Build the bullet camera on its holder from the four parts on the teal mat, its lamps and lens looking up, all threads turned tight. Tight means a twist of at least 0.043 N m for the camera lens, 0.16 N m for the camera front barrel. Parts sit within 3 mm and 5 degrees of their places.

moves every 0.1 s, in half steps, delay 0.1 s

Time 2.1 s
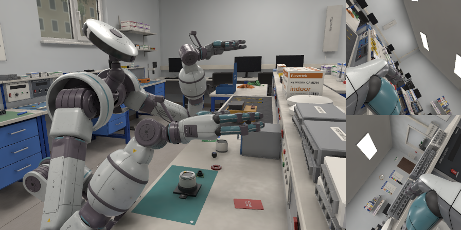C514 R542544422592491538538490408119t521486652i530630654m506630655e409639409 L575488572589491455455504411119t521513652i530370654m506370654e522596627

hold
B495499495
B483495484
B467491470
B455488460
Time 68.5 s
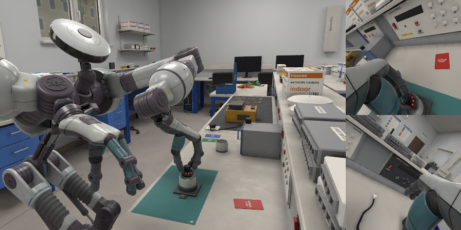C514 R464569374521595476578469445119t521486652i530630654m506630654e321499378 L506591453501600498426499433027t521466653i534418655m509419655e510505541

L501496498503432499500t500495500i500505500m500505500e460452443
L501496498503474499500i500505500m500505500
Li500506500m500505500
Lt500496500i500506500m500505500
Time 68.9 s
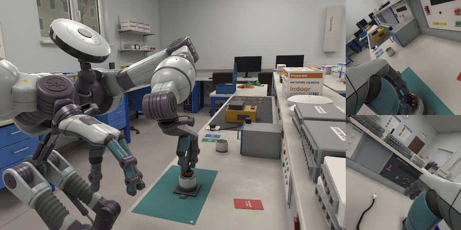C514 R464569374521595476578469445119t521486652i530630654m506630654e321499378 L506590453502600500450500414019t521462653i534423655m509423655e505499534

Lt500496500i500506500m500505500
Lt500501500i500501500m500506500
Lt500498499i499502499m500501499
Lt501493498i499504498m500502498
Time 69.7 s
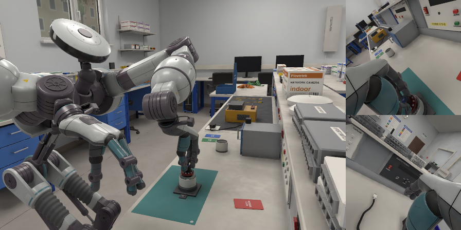C514 R464569374522595476578469445119t521486652i530630654m506630654e320499378 L506590453501600500441501419015t521461653i534426655m509426655e506499535

L499504502500592500500m499502499
L499504502498596499500t501495499i500504499e523496576
L500504500498598499500t501494499m500503499e534518590
L500504500499598502500e545552603
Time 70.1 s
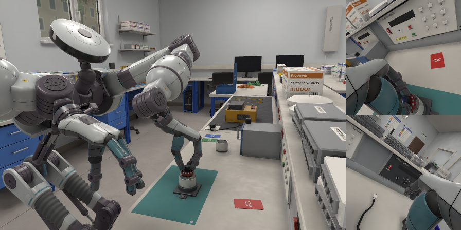C514 R464568374522595476578468446119t521486652i530630654m506630654e320499378 L506591453502600500406502467014t521461653i534426655m509426654e508496545

L502506501499596502500i499504499
L502506501497596501500
L500504500497596501500e520528612
L500504500497596501500e514528607
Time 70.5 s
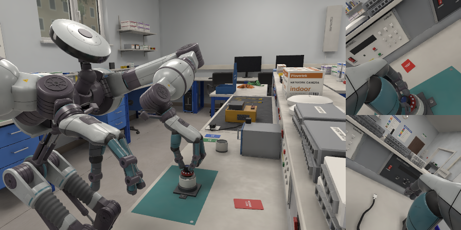C514 R464568374522595476578468446119t521486652i530630654m506630654e320499378 L506591453502600501407501537014t521461653i534427655m509427655e516504566

L502506501496592503500e508528592
L502506501496584503500
L502504501496576503500e502520560
L503504499498568504500
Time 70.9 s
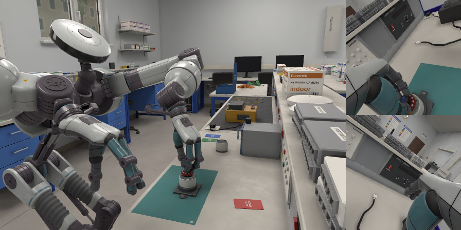C514 R464568374522595476578469446119t521486652i530630654m506630654e320499378 L507591453503600500455501589014t521461653i534427655m509427655e517509587

L501506498499562502500
L501506498499560502500
L503506499499558502500
L503506499498558504500e518588509
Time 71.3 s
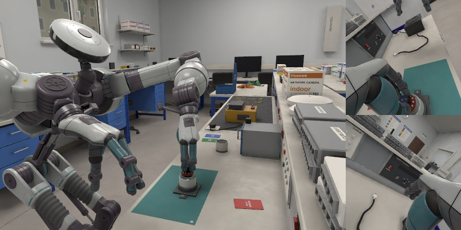C514 R464568374522595476578469445119t521486652i530630654m506630654e320499378 L507591453503600500494500600014t521461653i534427655m509427655e518512590

L501506498500558504500
L503508499501564503500
L501508498502568501500
L499508497502570501500
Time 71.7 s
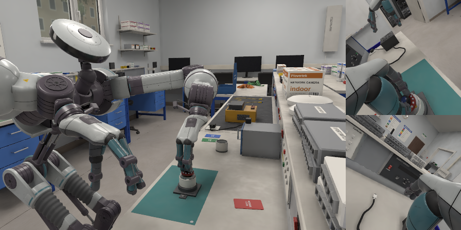C514 R464568374522595476578469445119t521486652i530630654m506630654e320499378 L507591453502600499539500592014t522461654i534426655m509427654e521528590

L499508497503570504500e507548445
L499506497503568504500
L499506497502568501500
L498508499502568501500e500522428
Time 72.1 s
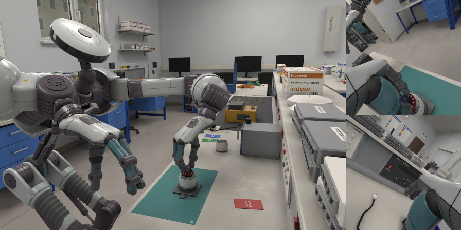C514 R464568374522595476578469445119t521486652i530630654m506630654e321499378 L507591453502600499579499562014t524461654i534426655m509428654e523539580

L498506499504568500500t497494498m500499500e497510424
L498504499504558500500
L498504499504532502500
hold
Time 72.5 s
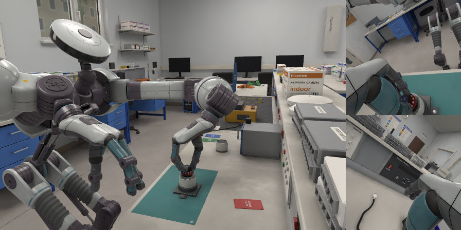C514 R464569374521595476578469445119t521486652i530630654m506630654e320499378 L506591452501600499598499522014t524461653i534425655m509429653e522543566

L499502502503502499500
Lt495494498
hold
Lt498496499i500503499
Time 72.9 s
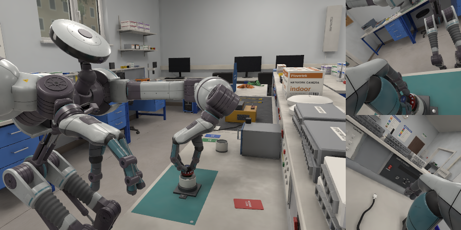C514 R464568374522595476578469445119t521486652i530630654m506630654e320499378 L506591453501600500598499521014t523461653i534426655m509428654e522543564

Lt500499500i500501500
Lt501500500i500499500
Lt500501500i500498500m500499500
Lm500498500
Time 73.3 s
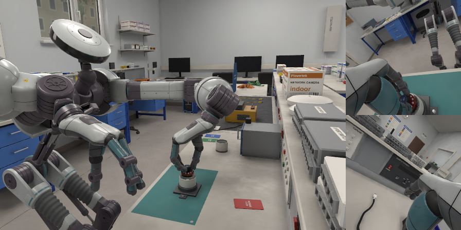C514 R464568374522595476578469445119t521486652i530630654m506630654e320499378 L506591453501600500598499521016t524462653i534425655m509428654e522543564

L500502500t499501500i500498500m500497500
Lt499504500i500496500m500495500
Lt498508500i499491500m500491501
Lt498509500i499491500m500490501
Lt498505500
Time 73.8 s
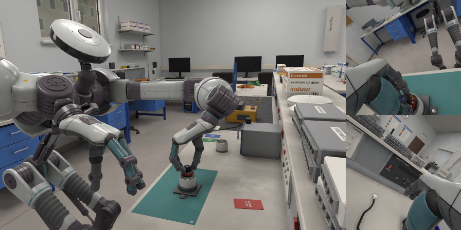C514 R464568374522595476578469445119t521486652i530630654m506630654e320499378 L506592453501600500598499521028t523468654i534418655m509420654e522543564

Lt499500500
hold
hold
Li500501500
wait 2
L500494500500498500500
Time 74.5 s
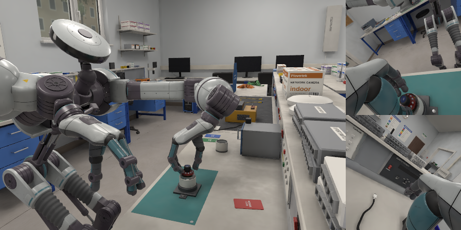C514 R464568374522595476578469445119t521486652i530630654m506630654e320499378 L506592453501600500598499520035t522470654i533415655m509415655e522543564

L501478498500494500500
L504466497500486500500e501478512
L506466497500468500500e501474532
L510472498500454500500e503480542
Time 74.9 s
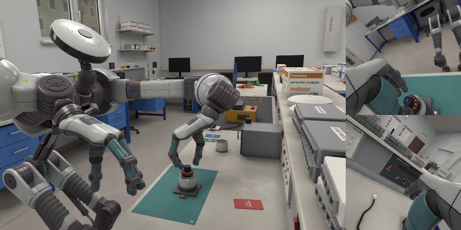C514 R464569374522595476578469445119t521486652i530630654m506630654e320499378 L507587452501600500596499528034t522470654i533415655m509415655e522541565

L513476498497448501500e503480551
L511484497497450501500e501478550
L511494497497456501500
L506500497497468501500
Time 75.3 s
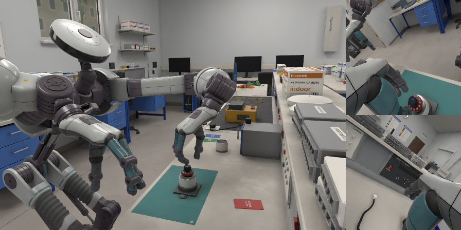C514 R464568374522595476578469445119t521486652i530630654m506630654e320499378 L509582451501600500577499564034t522470654i533415655m509415655e523535576

L504504500500484500500
hold
hold
hold
L505498516496490495500t500502500i500498500m500498500
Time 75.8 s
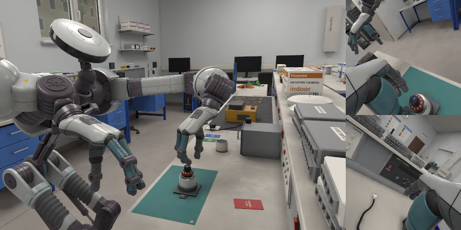C514 R464569374522595476578469445119t521486652i530630654m506630654e320499378 L510583451501600500572499569034t522470654i533415655m509415655e523535578

L512498538491478491500t500505500i500495500m500495500
L521494563485466485500t500508500i500492500m500491500e489482616
L526492579480458483500t500510500i500490500m500489500e478476640
L529490587475452482500t500511500i500489500m500489500e466480654
